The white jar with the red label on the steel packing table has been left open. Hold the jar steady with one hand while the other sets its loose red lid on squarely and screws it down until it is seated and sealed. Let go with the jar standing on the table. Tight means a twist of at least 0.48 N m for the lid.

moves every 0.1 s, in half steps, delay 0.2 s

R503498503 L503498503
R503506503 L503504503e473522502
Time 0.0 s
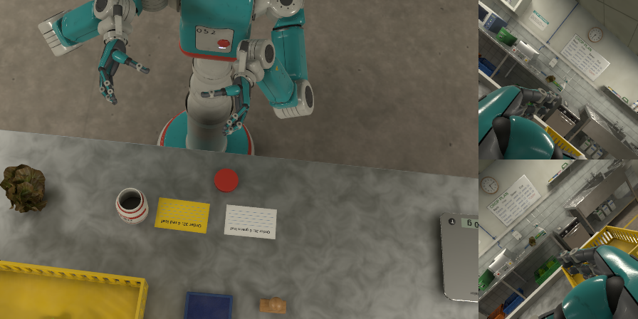C569 R468722364568498427428513432063t510492581i514569582m503570583r492570580l481569568e426761415 L507727355416488448447502585064t510508581i514431582m503430583r492430580l481431568e553777389

R503520503e499520499 L503518503e434552506
R501532501e499532499 L500534503e411570513
R500534503e500534497 L500536503e410564517
R502526504e500528497 L503526503e416544520
Le431522521
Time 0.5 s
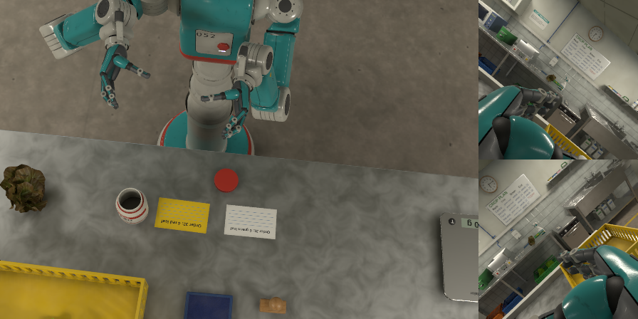C569 R468729364568498427428514432063t510492581i514569582m503570583r492570580l481569568e426766415 L507733355415488448447502585064t510508581i514431582m503430583r492430580l481431568e537789392

hold
hold
L503500503
hold
hold
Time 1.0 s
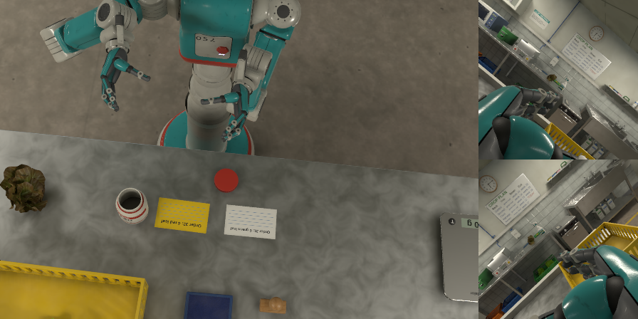C569 R468730364568498427428513432063t510492581i514569582m503570583r492570580l481569568e426767415 L507734355416488448447502585064t510508581i514431582m503430583r492430580l481431568e528792395

Rt500497499i500504498m500502499
Rt500491496i500510495m500507497r500504498l500502499
Rt499487492i500515490m500513492r500509495l499506495
Rt499486490i500515490m500515490r500515490l499509493
Rt499490492i500512491m500512491r500512492l498513488
Rt499495495i500507494r500508494
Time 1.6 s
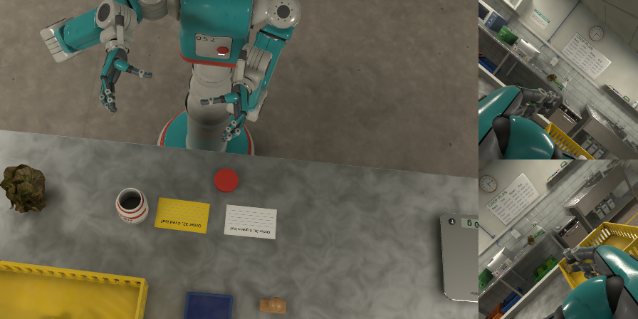C569 R468730364568498427428513432063t509479573i514582575m503583575r492581574l481575563e426768415 L507734355416488448447502585064t510508581i514431582m503430583r492430580l481431568e528792395

Rt501498498i500504496r500505496l499506493
Rt501499499i500502497
Ri500502497l500501498
Ri500502497 Lt500501500i500498500
Ri500502497 Lt500506498i500493497m500495498r500498499l500499500
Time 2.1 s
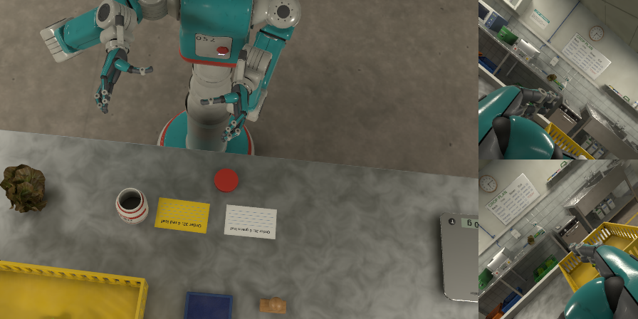C569 R468730364568498427428513432063t510475570i513586573m502588571r492588568l480582556e426768415 L507734355416488448447502585064t510508581i514430582m503430583r492430580l481431568e529792395

Ri500502497 Lt499512493i500487492m500489494r500492496l500496497
Ri500502497 Lt500515490i500484490m500486491r500489494l499491493
Ri501502497 Lt499512490i500488490m500487490r500485490l498487488
Ri501502497 Li500493494m500491493
Ri500501497 Li500496495r500493494
Lt501501499r500497497
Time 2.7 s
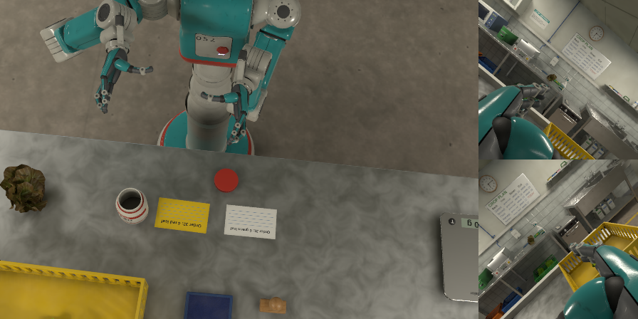C569 R468730364568498427428513432063t510475570i514586573m502588571r492588568l480582555e426768415 L507734355416488448447502585064t509524571i514415572m503414572r492415571l480421559e529792395

hold
L503500503l500498497
L503502503
L504504504
Ll499498497
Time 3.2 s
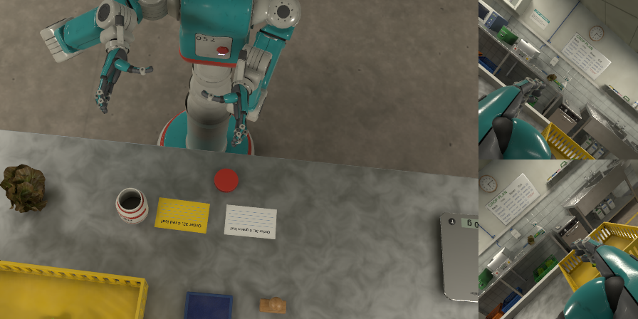C569 R468730364568498427428513432063t510475570i513587570m502588571r492588568l480583555e426768415 L507735355416488448447502585064t510524570i514412570m502412571r492412568l480419557e529792395

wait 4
L504498504
hold
L504498504
hold
hold
R500504503 L503504506503500497500e513502495
R497512500499498501500 L503512506505498494500t500499501i500501501r500501501e522504494
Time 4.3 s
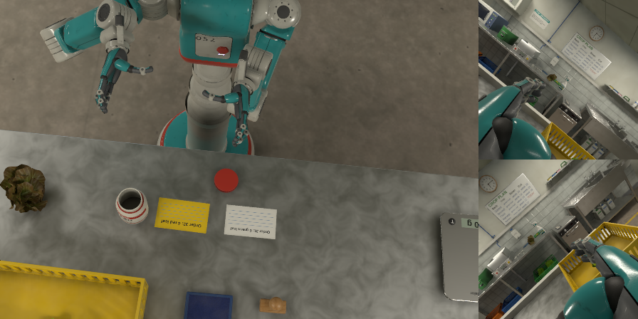C569 R468730364568498427428513432063t510475570i513587570m502588571r492588568l480583555e426768415 L508735355416488448447502585064t510524570i514412570m502412571r492412568l480418556e529793395

R493524499499498504500 L506524505511496488500t500500501m500501500e529504492
R487536496497496506500 L507534504515496484500l500499499e534504493
R484548496496496507500 L509542505522494479500t500496503i500502502m500502501r500501501e538502492
R480554495497496509500 L509548508525494477500t500499501m500501502r500502501l500500501e539500493
R479558494497494509500 L509552508523494475500t500496503i500502502m500501501e541500494
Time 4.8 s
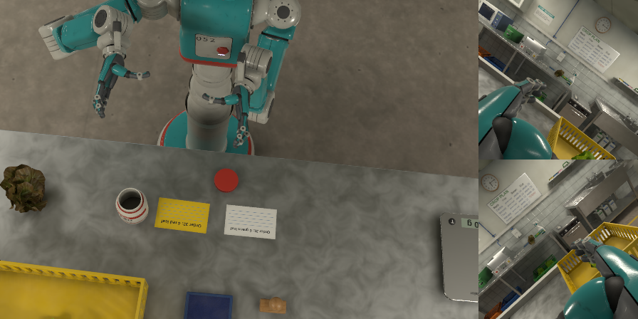C569 R465736363570499428429510431063t510475570i513587570m502588571r492588568l480583555e422773422 L508741355416501445445499584064t510524571i514413571m502413571r492413569l480418556e536793393

R480558492496494507500 L509552505525494474500t500501500m500502502r500502501e538498495
R480558492496496507500 L509552505526492475500t500497502i500503502m500501501e534496496
R479556494497496509500 L509552505526492475500t500500499i500502501m500502502r500501501l501501501e531494496
R479556494497494509500 L506552505525494474500t500497501i500504502m500501500r500501501e534492496
R480558495496494507500 L506550505525494474500t500500499i500501500m500502501r500502502l501501502e551478493
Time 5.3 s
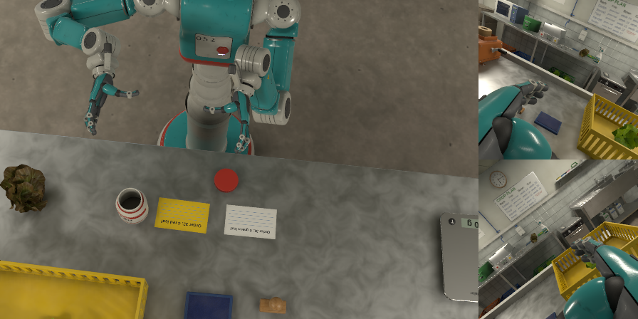C569 R459752361573502431431503427063t510475570i513587570m502588571r492588568l480583555e417774437 L510756357424532444439494579064t510521573i514416573m503415573r492415571l480419556e546792391

R480558495496494507500 L506550505523494475500t500499501i500502501r500501501e569456491
R480558495499494507500 L507552504525494477500t500495503i500503502m500502501r500502501l500501502e565450492
R480560495499494507500 L510554504526494475500t500500501i500498500m500499500r500501501e548452496
R477560495497496509500 L507554504526494475500t500498502i500501501m500501501r500502501l500501501e531458496
R474560498497496509500 L506552505526492475500t500503499i500499500r500501501e520464497
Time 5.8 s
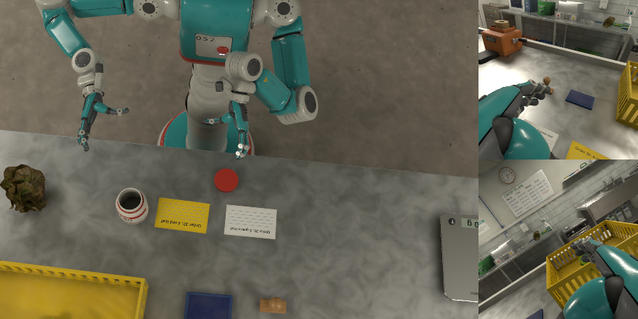C569 R454767358576505436436497424063t510475570i513587570m502588571r492588568l480583555e416775442 L512771357438561450433492574064t510518575i514420575m503418575r492417572l481421559e560782390

R477558498497496509500 L506552505526492475500t500499500i500504502r500502501e507468496
R479558496496496507500 L507552504525494474500t500493503i500506503m500503501r500501501e501474496
R480558495496494507500 L507552504523494475500t500499501i500502501m500501500r500502501l501501501e496484496
R480556495497494509500 L506552505525494477500t500497502i500502501m500501501r500501501e489486495
R480556495497494509500 L506554505526494475500t500504499i500498500m500502502r500502501l501502502e481488494
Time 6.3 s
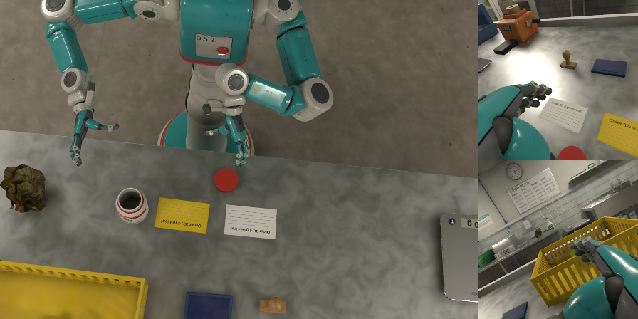C569 R447785356579509439440489421063t510475570i513587570m502588571r492588568l480583555e419786443 L514788358460585465425492566064t510515577i514423577m503420576r492419574l481422560e562775388

R480556495496494507500e505510486 L506554503525494474500t500501499i500501500m500500501r500501501e479492494
R483556495496496507500e505506480 L506554503523494475500t500494502i500505502m500503501r500502501l500502502e476496494
R486556495497496509500 L507554504525492477500t500499500i500501500m500501500r500501501l500501501e473500494
R496556496497496509500 L507552504525492477500t500495503i500503502m500502501r500501501l500501501e470502494
R504552496497496506500e512516476 L504548504522494477500t500503499i500498499e469502495
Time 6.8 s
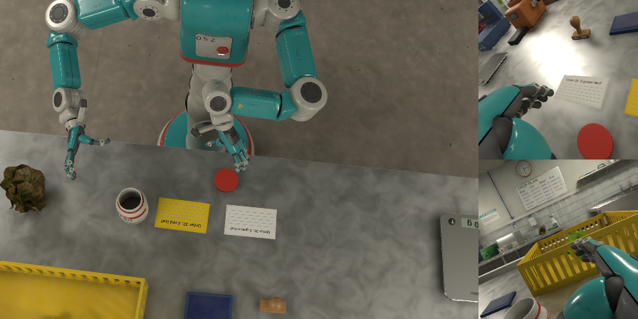C569 R441800353581513443445483418063t510475570i513587570m502588571r492588568l480583555e421789440 L515803359483597485420496560064t510513578i514426578m503422577r492422575l481424562e557773387

R508544497499496504500 L504542504519496480500t500499501i500499500m500500501e469498495
R508530500499498504500 L504530504515498487500t500491503i500504501m500503501e476498497
R507518501 L504516504508498491500t500501500i500499500m500501501e483498498
R506508503 L503506503t500503499e490498499
Lm500499500
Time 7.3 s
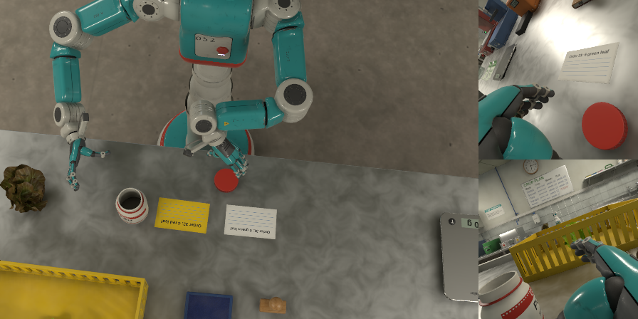C569 R442811352582515444448480417063t510475570i513587570m502588571r492588568l480583555e423793436 L516812360499600499417499556064t510510580i514426579m503423578r492422576l482425563e551773386

hold
Lt500501499
L503500503
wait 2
R504496507
hold
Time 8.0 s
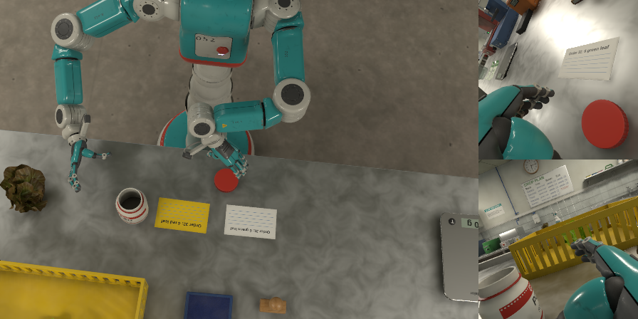C569 R442811352582515444448480417063t510475570i513587570m502588571r492588568l480583555e423793436 L516813360500600500417500556064t510515577i514424578m503423579r492422576l482425563e551773386

hold
hold
R510502498 L504504501m500501500r500501500
R518508492e506504481 L506514500t500498501i500502501m500501500r500502501l500502501e497498500
R533518482e515512470 L507528496t500493503i500505502m500502501e496498499
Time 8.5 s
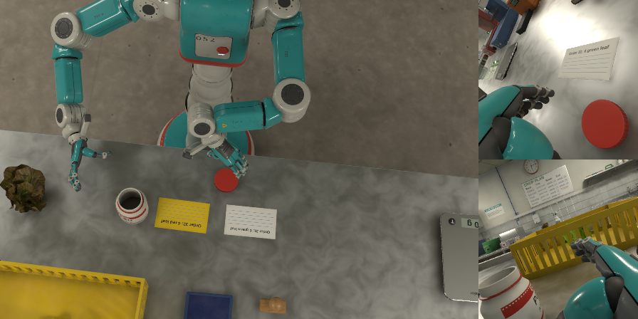C569 R442811352582515444448480417063t510475570i513587570m502588571r492588568l480583555e423794436 L516813360500600500417500556064t510515577i514424578m503423579r492422576l482425563e551773386

R546526472e524522460 L508538494t500497501i500502501m500502502r500502502l500502502e493502499
R555530464e534528452 L508546494t500496501i500503501m500501500e494514500
R561526461 L510548493t500501500i500500501m500502502r500502501l500502501e493520502
R560516466 L507544496t500499500i500501500m500501500
R553508470 L506536500t500493502i500505501m500503501l500501501
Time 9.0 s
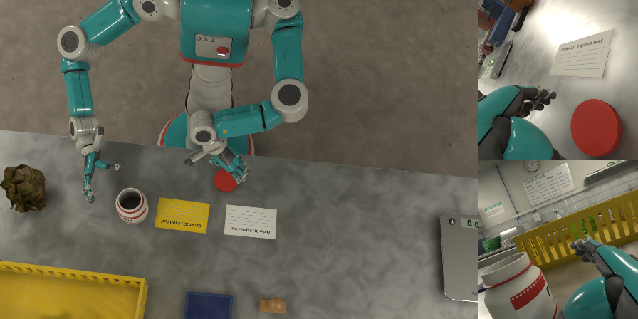C569 R454818343582515444448479417063t510475570i513587570m502588571r492588568l480583555e430799427 L518824357500600500417500556064t510510579i514427580m503425580r492425578l482427565e550775386

R542502476 L504526501t500499500i500502500m500501500
R532500483 L503520503t500492502i500504502m500502501
R522498491 L502512504t500486502i500507502m500504501
R514498497 L503506503t500482502i500510502m500505501
L501502501t500508498i500495498m500499500
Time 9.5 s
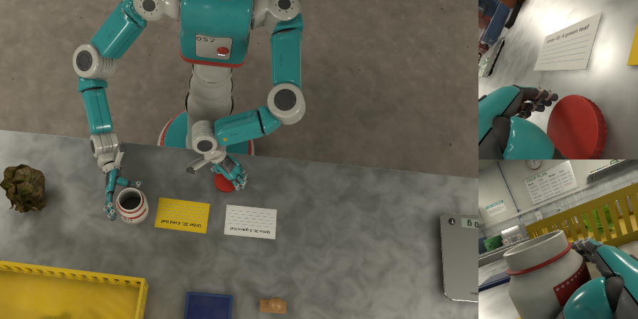C569 R464820337582515445448480417063t510475570i513587570m502588571r492588568l480583555e437803421 L519831357500600500417500556063t510503581i514432582m503428581r492426578l482428565e549779387

Lt500513497i500493498
L503500503t501515496i500493498
Rt500502502i500496504m500495504r500495504l501496505 Lt500504499i500501501m500503501r500504502l500505503
Rt500504503 Lt500497502i500505503m500504502l500506504
Rt500504503m500495504r500495504l501496505 Lr500504502
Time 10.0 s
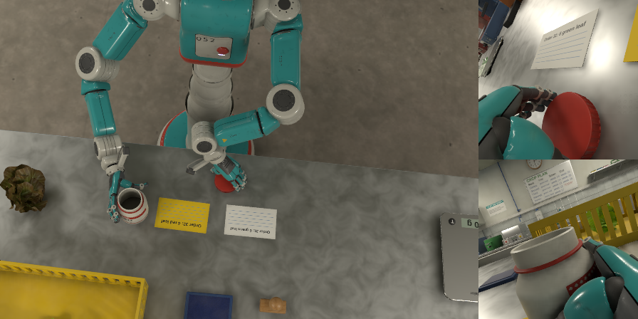C569 R465820336582515444448480417063t510475570i513587570m502588571r492588568l480583555e437803420 L519831357500600500417500556064t510512579i514426580m503427581r492426578l482428566e549779387

Ri501500500m500495504r500495504l501496504 Lt500495502i500505502m500503501r500504501
Rt500502502m500495504r500495504l501496504 Lt500495501i500504500m500505500r500506500l500503502
Rt500502502i500501499m500494504r500495503l501496504 Lt500496501i500503500l500504502
Rt500502502m500494503r500494503l500496503 Li500504500m500505500r500505500
Rt500503502m500494503r500494503l500496503 Lt500493500i500504500m500505500r500505500l500503501
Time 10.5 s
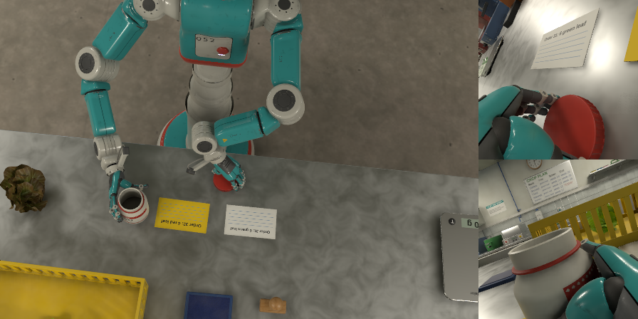C569 R465820336582515444448480417063t510480574i514584573m503579578r492579576l481576563e437803421 L519831357500600500417500556061t510505582i514435583m503435583r492435580l482436570e549779387

Rt500504503m500494503r500495503l500492505 Lt500499500i501500500m500505500r500506500l500504501
Rt500504503m500495503r500496503l500496503 Lt500497501i500501500m500501500l500502501
Rt500504502m500500499r500496502l500496503 Lt500489502i500505501m500502500
Rt500503502m500502499r500495501 Lt500479502i499510501m500504500
Rt500509504r500494501l500497502 Lt501474500i500512501m500506500r500503500
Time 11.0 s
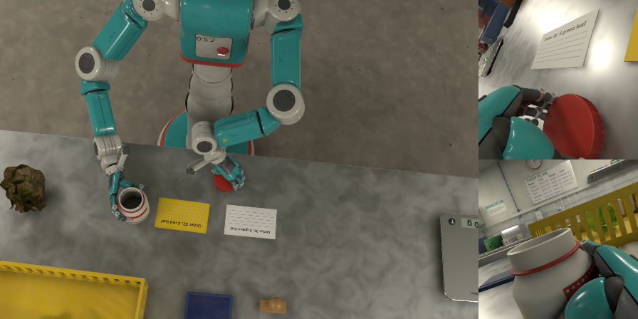C569 R465820336582515444448480417063t510485578i514584572m503572582r492572580l481569568e437803421 L519831357500600500417500556058t510505582i514437583m503437583r492441580l482440572e549779387

Rt500503502r500494500l500501500 Lt500476500m500507500r500504500
Rt500505502m500499500r500502499l500503498 Li500513501m500508500r500505500
Rt500523504i500492504m500493501r500505498l500505497 Lt500479500
Rt501543500i500484507m500488501r500505499
Rt503554491i499477507m500484501l500502498
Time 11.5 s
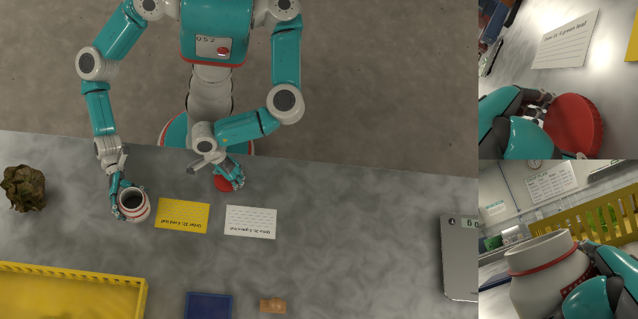C569 R465820336582515444448480417063t510488580i514584572m503574581r492569579l482568568e437803421 L519831357500600500417500556055t510501583i515437583m502437583r492441580l482440572e549779387

Rm501481501r501490502l500498501
Rt502543490m501479501r501486503l500500499
R503498503l500499501 L503496503
Rm501479501r501489503
R504500504t500543490 Lt499478500i499514501m501508500
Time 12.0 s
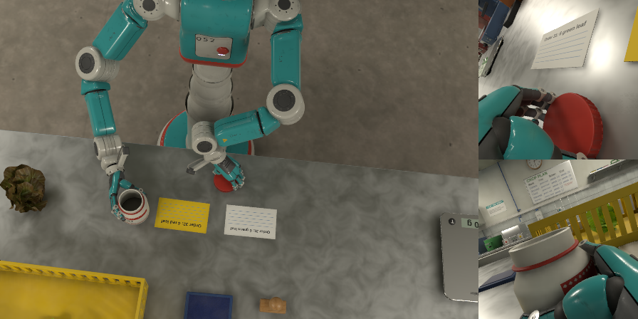C569 R464820336582515444448480417063t511501583i514577576m502574580r491572579l481571566e437803420 L519831357500600500417500556055t510502583i514437583m502437583r491441580l482440572e549779387

Rm502479501r501489502l500500499 L501498501
hold
Rt498543489l500501499
Rm502478501r501488503l500500501
L502498504
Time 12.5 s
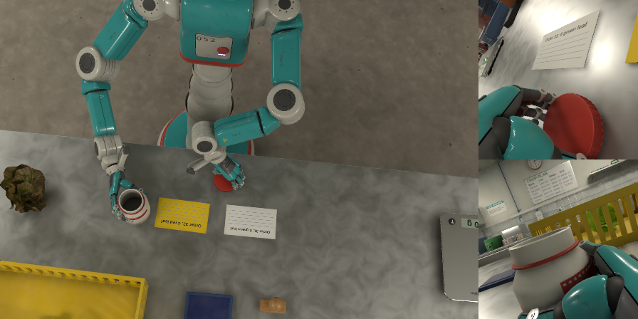C569 R465820336582515444448479417063t512501583i514577576m502574580r491572579l481570566e437804420 L519831357500600500417500556055t510502582i514437583m503437583r491441580l482440572e549779387

R502496504t497543490i499483505 L502496504
R504492504t498543489r501489502l500501499 L503492503
R512488508500498500500t498543489r501491502 L501488501
R522482515 L503484503
R539484526500496500500r502489502l501500500 L503468506500496500500
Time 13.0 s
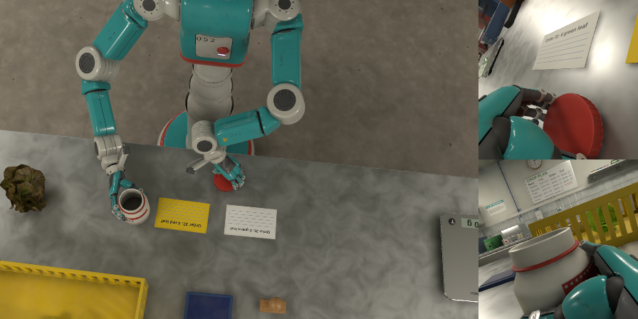C569 R465819337582515445448480417063t510500583i514577576m502574581r491572579l481572566e437804421 L519830357500600500417500556055t510502582i514437583m503437583r491441580l482440572e550778387

R555486532500494500500 L502448504501492501500
R569492540500492500500 L503432503500484500500e494456495
R578496546500492500500 L503426503500476500500e486440495
R581498548499492501500t502543490i499485504r501487503l499498501 L503424503500470500500e483440498
R581496548499492501500e526524516 L502426504500464500500e479442502
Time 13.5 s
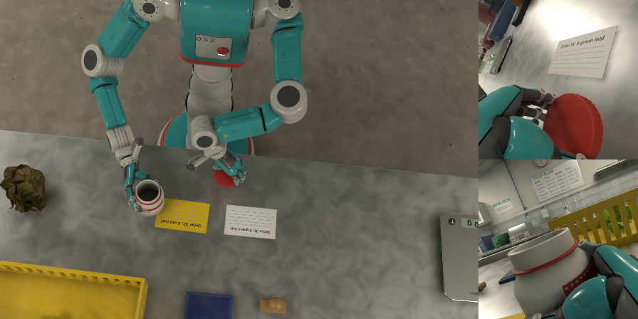C569 R480817345585516449453480414063t508500582i514576576m502574581r492572579l482572565e443812429 L519816357500600500411500547055t510502582i514437583m503437583r491441580l482440572e549769386

R581498548500490500500e559534531 L500436506500462500500e475452504
R581498548500492500500 L499450504500464500500t499478500i498513500r502505500e473464505
R584498551499490499500i498486504r501489502l501500500 L497468506500464500500e472480504
R579498547499490501500 L495482509500464500500e469488504
R563504538499492501500t503543491 L493494510500464500500e469492504
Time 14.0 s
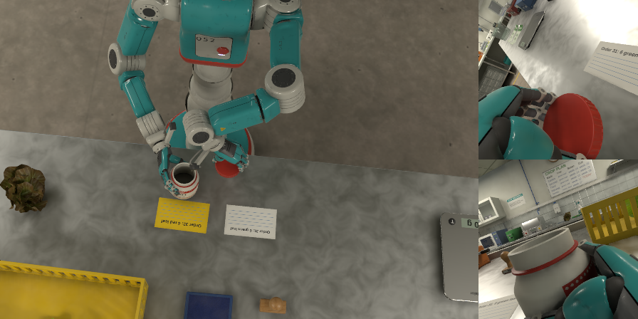C569 R501817357588516456459480411063t508500582i514576576m502574581r491572579l481571566e459821438 L518801357500600500401500515055t510502582i514437583m503437583r492441580l482440572e544757387

R549508530r501487503 L490498510500462500500e468494505
R533510520500498500500 L490498510500462500500e470498505
R520512513500498500500 L492498512499464501500
R509508508m502478501r501489502 L492500512500464500500
R504506504 L492502512500464500500
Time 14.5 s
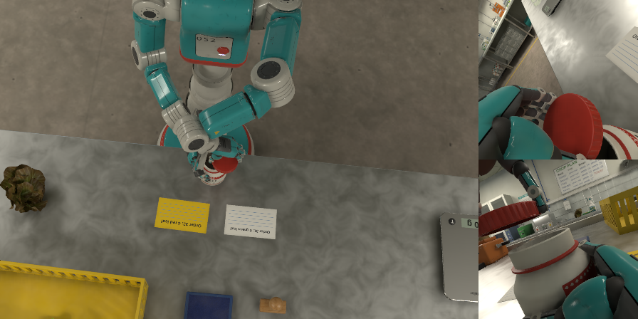C569 R512819363590516459463479410063t509500583i514577576m502574581r491572579l482571566e466823443 L516800359500600500401500484055t510502582i513437583m503437583r492441580l482440572e537756388

L492504512500464500500
L492508514500464500500e480510503
Rt501542491r501488503 L491514513500466500500e471494511
L492514512500472500500e462488511
L495510509500480500500e472492512
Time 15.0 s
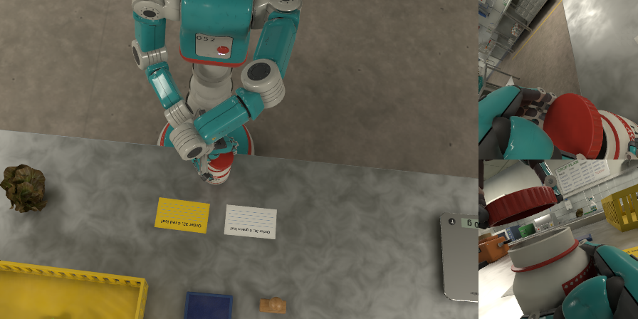C569 R513820364590516460463479409063t511500583i514577576m503574581r492572579l482571566e466823443 L513802362500600500413500450055t510502582i513437583m503437583r492441580l482440572e531758389

Rr501491502 L497506506499488501500e480498506
L500502506
L502500504500498500500
hold
hold
